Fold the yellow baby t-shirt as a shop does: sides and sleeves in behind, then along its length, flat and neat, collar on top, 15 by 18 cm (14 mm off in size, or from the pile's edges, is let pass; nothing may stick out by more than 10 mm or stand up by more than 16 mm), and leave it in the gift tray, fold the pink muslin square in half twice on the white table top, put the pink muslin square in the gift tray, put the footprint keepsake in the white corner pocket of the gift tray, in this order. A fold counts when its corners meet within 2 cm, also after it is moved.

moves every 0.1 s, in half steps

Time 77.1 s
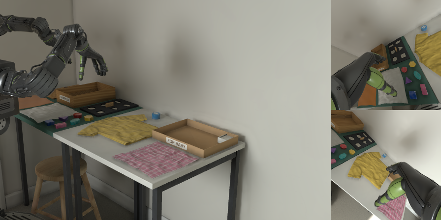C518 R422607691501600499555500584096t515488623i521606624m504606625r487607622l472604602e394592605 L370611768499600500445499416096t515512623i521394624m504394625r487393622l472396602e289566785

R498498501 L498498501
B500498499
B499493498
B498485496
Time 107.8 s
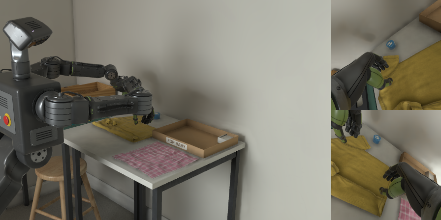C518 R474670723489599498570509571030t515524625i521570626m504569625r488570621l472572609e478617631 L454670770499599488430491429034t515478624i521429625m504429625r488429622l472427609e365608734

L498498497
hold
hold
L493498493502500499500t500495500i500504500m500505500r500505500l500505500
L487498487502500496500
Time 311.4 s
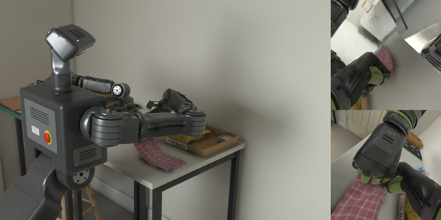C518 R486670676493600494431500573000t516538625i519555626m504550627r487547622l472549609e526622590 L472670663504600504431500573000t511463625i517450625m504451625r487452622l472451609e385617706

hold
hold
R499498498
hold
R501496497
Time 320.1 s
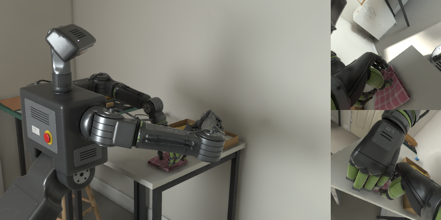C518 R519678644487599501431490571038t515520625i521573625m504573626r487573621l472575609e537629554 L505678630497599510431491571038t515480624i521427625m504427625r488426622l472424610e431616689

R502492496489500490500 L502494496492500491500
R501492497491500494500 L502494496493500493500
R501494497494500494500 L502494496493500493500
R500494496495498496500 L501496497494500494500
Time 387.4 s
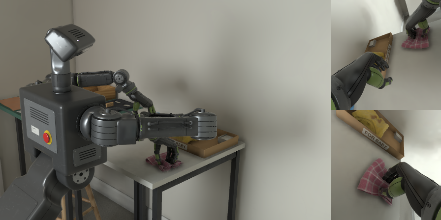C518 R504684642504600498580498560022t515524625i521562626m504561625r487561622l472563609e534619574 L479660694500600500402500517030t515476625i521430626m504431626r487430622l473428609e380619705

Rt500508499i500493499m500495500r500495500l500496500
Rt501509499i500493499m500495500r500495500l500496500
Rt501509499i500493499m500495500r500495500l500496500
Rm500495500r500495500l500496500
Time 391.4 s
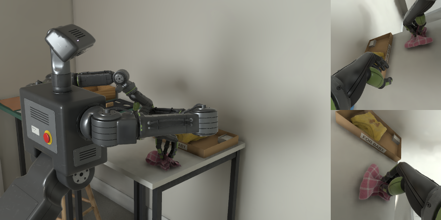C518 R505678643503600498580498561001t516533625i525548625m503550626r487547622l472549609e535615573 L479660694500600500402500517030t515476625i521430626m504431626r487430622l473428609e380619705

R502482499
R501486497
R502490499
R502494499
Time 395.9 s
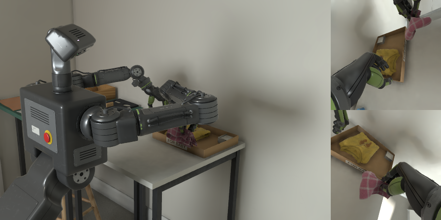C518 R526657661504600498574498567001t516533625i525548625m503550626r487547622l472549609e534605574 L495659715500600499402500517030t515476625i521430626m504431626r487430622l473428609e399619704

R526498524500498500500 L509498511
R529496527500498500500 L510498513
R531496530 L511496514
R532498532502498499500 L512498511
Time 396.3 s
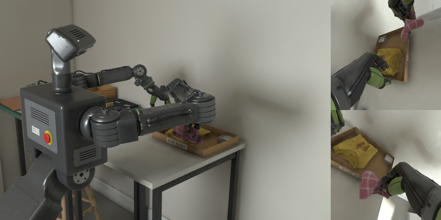C518 R533656669504600498573498568001t516533625i525548625m503550626r487547622l472549609e533605577 L497659718500600499402500517030t515476625i521430626m504431626r487430622l473428609e402619703

R533498531 L510498513
R533498534500496500500 L510496513
R533498531 L510496513e522492494
R531498530503498501500 L510498513e522490494
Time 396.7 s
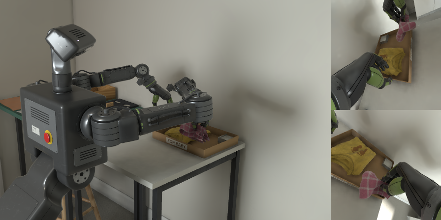C518 R541656676504600498572499570001t516533625i525548625m503550626r487547622l472549609e531606582 L500659722500600499402500517030t515476625i521430626m504431626r487430622l473428609e406619702

R531500530 L512498511
R532504529 L509498511
R533504531502498499500 L509496511
R532506529 L506498510
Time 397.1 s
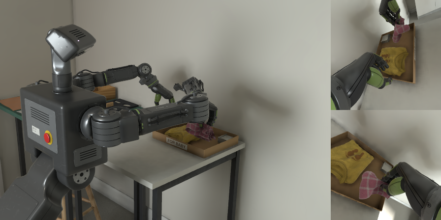C518 R547657682503600499571498570001t516533625i525548625m503550626r487547622l472549609e528609588 L502659724500600499402500517030t515476625i521430626m504431626r487430622l473428609e411618700

R529510527 L508498509
R525512525 L507496507
R520512521 L506496506
R516512514500498500500 L506498506
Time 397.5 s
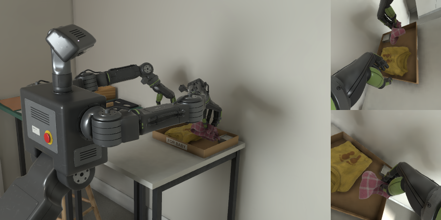C518 R553660689504600499571498571001t516533625i525548625m503550626r487547622l472549609e524611595 L504659727500600499402500517030t515476625i521430626m504431626r487430622l473428609e414617699

R510512508 L503498505
R506512506 L504496502
R505514504e491504512
R504516502 L500498500
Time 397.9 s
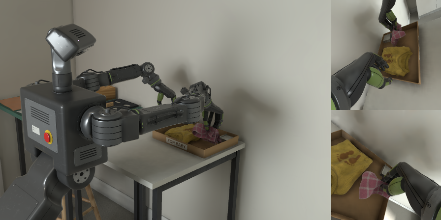C518 R555664691504600498570499571001t516533625i525548625m503550626r487547622l472549609e522613598 L505658728500600500402501517030t515476625i521430626m504431626r487430622l473428609e417616697

R503518501 L497500499501498502500
R502520499498500501500 L498500497
R502516499
R500514500
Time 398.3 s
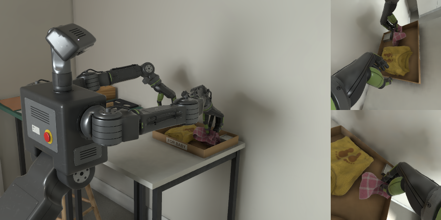C518 R556668691503600498570500571001t516533625i525548625m503550626r487547622l472549609e521615599 L505659728500600500401500517030t515476625i521430626m504431626r487430622l473428609e417616697

R499512498498500501500
R498510497
R496508493498500504500
R495508491
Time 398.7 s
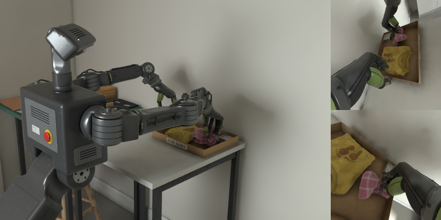C518 R555671691501600496570502571001t516533625i525548625m503550626r487547622l472549609e520617600 L505659728500600500401500517030t515476625i521430626m504431626r487430622l473428609e417616697

R492506491498500504500
R490506487497500502500
R490506487497500502500
R490506487497500502500
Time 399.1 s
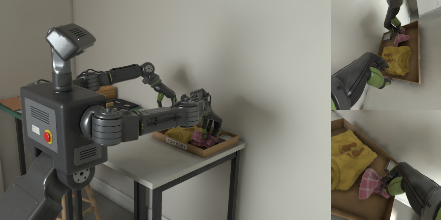C518 R554673689499600494570505571001t516533625i525548625m503550626r487547622l472549609e521617599 L505659728500600500401500517030t515476625i521430626m504431626r487430622l473428609e417616697

R490504487498500504500
R491504489498500504500
R491504489498500504500
R491502489497500502500
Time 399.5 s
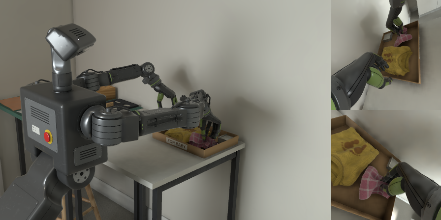C518 R552674687497600492570508571001t516533625i525548625m503550626r487547622l472549609e522618598 L505659728500600500401500517030t515476625i521430626m504431626r487430622l473428609e417616697

R491502489497500502500
R490502492497500502500
R492502491498500504500
R489500490
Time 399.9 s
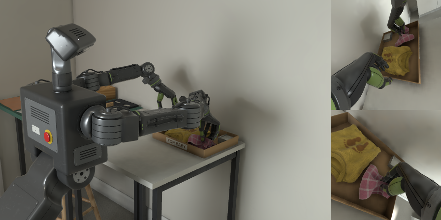C518 R550675685495599490570511571001t516533625i525548625m503550626r487547622l472549609e522618597 L505659728500600500401500517030t515476625i521430626m504431626r487430622l473428609e417616697

R491500489498500501500
R491500489497500502500
R494500490
R493500493499500503500
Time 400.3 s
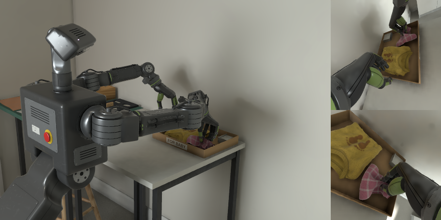C518 R548676683493599488570513570001t516533625i525548625m503550626r487547622l472549609e523618596 L505659728500600500401500517030t515476625i521430626m504431626r487430622l473428609e417616697

R496500493
hold
hold
hold
R500498500
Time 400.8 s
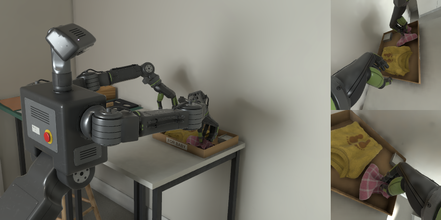C518 R548676683493599488570514570001t516533625i525548625m503550626r487547622l472549609e523618595 L505659728500600500401500517030t515476625i521430626m504431626r487430622l473428609e417616697

R502500503
R505504504501500497500
R505506504
R504506502503500498500
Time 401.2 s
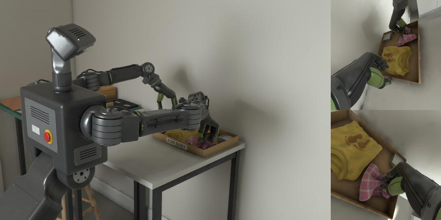C518 R549677685494599488570513570001t516533625i525548625m503550626r487547622l472549609e522619597 L505659728500600500401500517030t515476625i521430626m504431626r487430622l473428609e417616697

R503504501505500497500
R502504499504500495500
R502504499504500495500
R499506498505500497500
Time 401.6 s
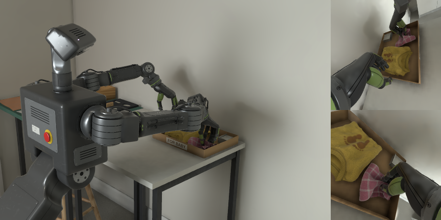C518 R550679685497600492570508571001t516533625i525548625m503550626r487547622l472549609e523620596 L505659728500600500401500517030t515476625i521430626m504431626r487430622l473428609e417616697

R499504498505500497500
R501504497
R499502498502500499500
hold
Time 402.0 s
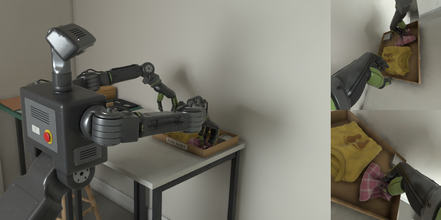C518 R550680685498600494570506571001t516533625i525548625m503550626r487547622l472549609e524621595 L505659728500600500401500517030t515476625i521430626m504431626r487430622l473428609e417616697

hold
hold
R498500497501500497500e499494503
R500502496
R500504496503502498500
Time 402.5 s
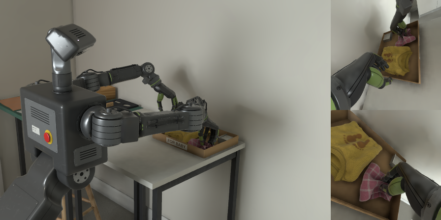C518 R550680685500600494570505571001t516533625i525548625m503550626r487547622l472549609e524620594 L505659728500600500401500517030t515476625i521430626m504431626r487430622l473428609e417616697

R498504497503504498500
R497506495502502496500
R499508494504502495500
R500508496505504497500
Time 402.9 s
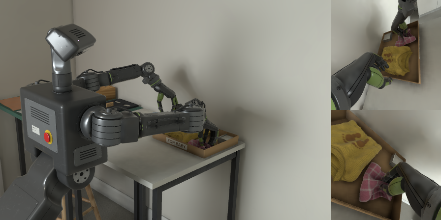C518 R550682685502600497572501570000t516533625i525548625m503550626r487547622l472549609e525620593 L505659728500600500401500517030t515476625i521430626m504431626r487430622l473428609e417616697

R500510496503504498500
R499510494
R499512494501500497500
hold
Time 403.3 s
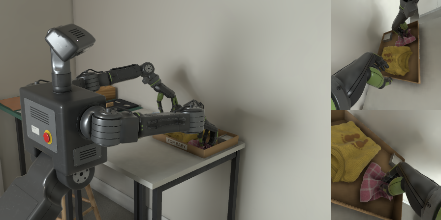C518 R550682685503600499573498569000t516533625i525548625m503550626r487547622l472549609e525621592 L505659728500600500401500516030t515476625i521430626m504431626r487430622l473428609e417616697

hold
R500508496r500501500l500501500
R500506496t500516495i496496498m501501499r499508501l499507501
Rt499497499i497513502m501512500r499519501l498519502
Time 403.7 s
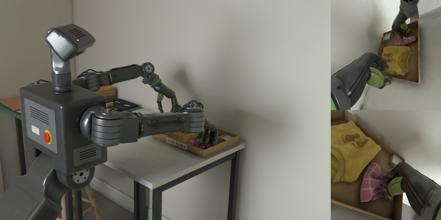C518 R550682685504600499572498569001t516535625i524550626m503552625r487552622l471553610e525621592 L505659728500600500401500517030t515476625i521430626m504431626r487430622l473428609e417616697

Rt499484500i497526501m500523501r499526500l500526501
Rt499479500i498526500m501520500r501518499l501519500
Rt500480500i497523498m501518499
Rt500487499i497517497m501515498r501507499l501506499
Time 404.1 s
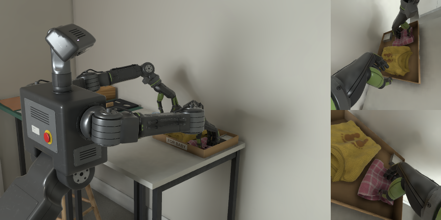C518 R550683685504600499572498569042t515517624i521574625m504573625r487573622l471575610e525621592 L505659728500600500401500517030t515476625i521430626m504431626r487430622l473428609e417616697

R499502498t500491499i498512498m501512499
Ri501502500
Rt500502500i502499501m500505500r500501500
Rt501514500i501493502m499497501r500499500
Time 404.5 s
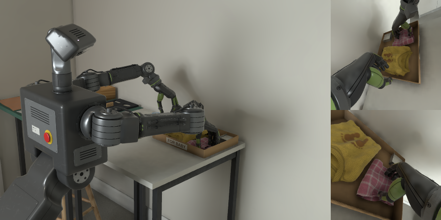C518 R550683685504600499572498569057t515512623i521583624m505585624r487578621l472579610e525621592 L505659728500600500401500517030t515476625i521430626m504431626r487430622l473428609e417616697

Rt502523498i500490501m499493501
Rt502524496i500489500m500492500
Rt501517497i500490499m500493500r500498500l500498500
Rt500506499m500494499r500495500l500495500
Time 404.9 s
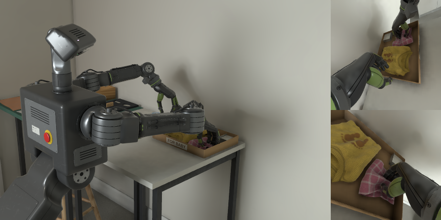C518 R550683685504600499572498569021t516538620i520571625m504576624r487576621l472578610e525621592 L505659728500600500401500517030t515476625i521430626m504431626r487430622l473428609e417616697

Rt499498502i500497500m500496500r500494500l500493500
Rt499495502m500497500r500494500l500494500
Rt499494502i500500501r500496500l501496500
Rm500499501r500497500l501497500
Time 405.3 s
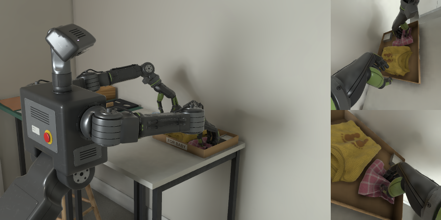C518 R550683685504600499572498569023t515533623i520570625m504573624r487569621l472571610e525621592 L505659728500600500401500517030t515476625i521430626m504431626r487430622l473428609e417616697

Rt500496501i500501500r500498500
Rt500497501r500498500
Rt500497501l500499499
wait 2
Rt500497500i500501500
Rt500493501i501504500m500503500r500505501l499505501
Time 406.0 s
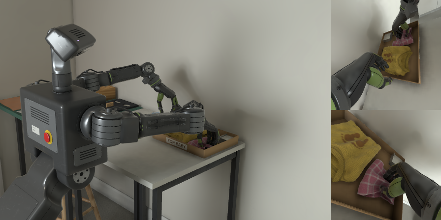C518 R550683685504600499572498569027t515530623i520571625m504572625r488567621l473569609e525621592 L505659728500600500401500517030t515476625i521430626m504431626r487430622l473428609e417616697

R497500495t500486501i501508500m500507500r500511501l500508501
Rt500484501i500509501m500508501r500512500l500511500
Rt500485500i500507500m500507500r500510499l501509500
Rt500489500i500504500m500505500l500507500
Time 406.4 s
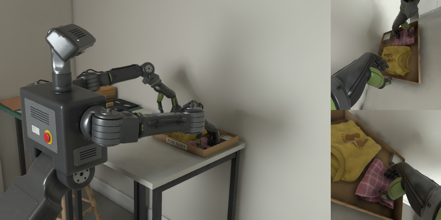C518 R550683684504600499572498569051t515514624i521580625m504580625r487581621l473582610e525621592 L505659728500600500401500517030t515476625i521430626m504431626r487430622l473428609e417616697

Rt500492500m500504500r500502500
hold
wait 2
R498500497t500498500i500502501
R497500495
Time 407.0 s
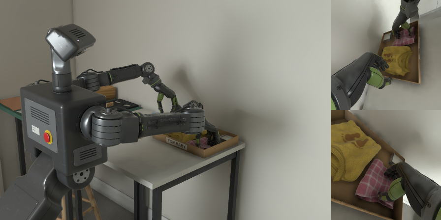C518 R549683684504600499572498569057t515510624i521581625m504582625r487582622l472584610e526621592 L505659728500600500401500517030t515476625i521430626m504431626r487430622l473428609e417616697

Rt500499500
Rt500502500i500499500r500495500l500495500
R499500498t500509500i500495499m500498500
Rt501516499i500492499m500496500
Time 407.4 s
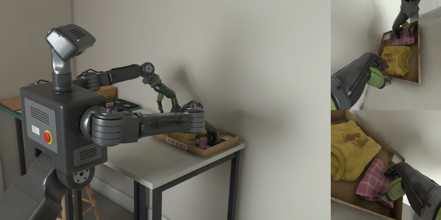C518 R549683684504600499572498569055t515512624i521581626m504583625r487578622l472580610e526621592 L505659728500600500401500517030t515476625i521430626m504431626r487430622l473428609e417616697

Rt501517498i500491499m500495499r500498500l500498500
Rt501511499m500495500r500496500l500496500
Rt500503500i500496500m500495500r500494500l500494500
Rt499498500m500496500r500494500l500494500
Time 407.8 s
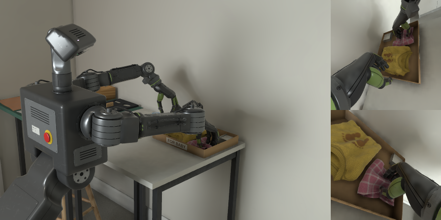C518 R549683684504600499572498569033t516527623i521572625m504577625r487573622l472575610e526621592 L505659728500600500401500517030t515476625i521430626m504431626r487430622l473428609e417616697

Rt499497500m500496500r500495500l500495500
Rl500496500
Rt500498501r500498500
Rt500498501
Rr500499500
hold
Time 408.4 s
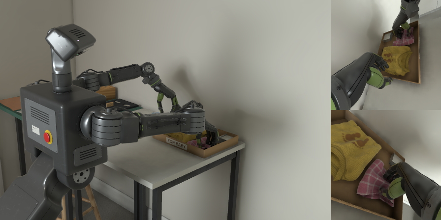C518 R549683684504600499572498569033t515524624i521571625m504573625r488568622l472570610e526621592 L505659728500600500401500517030t515476625i521430626m504431626r487430622l473428609e417616697

R499496498r500499500
R499492498
R499486498l500499500
R499480498t500499500
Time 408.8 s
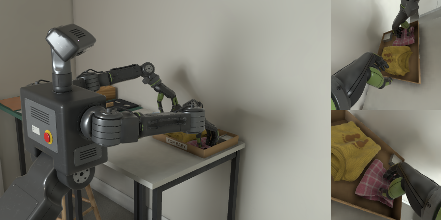C518 R549681684504600498573498569034t515523624i521571625m504573625r488567622l472569610e526620592 L505659728500600500401500517030t515476625i521430626m504431626r487430622l473428609e417616697

R499478498t500494500i500506500m500504500r500510500l500510500
R499476498t500490500i500511500m500508500r500513500l501512500
R498474497r500513500l501511499
R497472495501500502500l500506499
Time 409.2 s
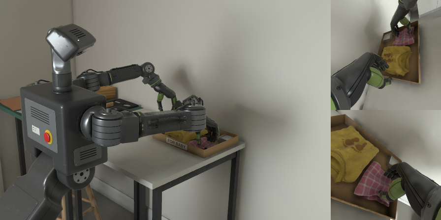C518 R549676684504600499573498569052t515514624i521581625m504580625r487580622l473581609e526618591 L505659728500600500401500517030t515476625i521430626m504431626r487430622l473428609e417616697

R497472492
R498472489
R497472488l500501500
R494472487501500502500
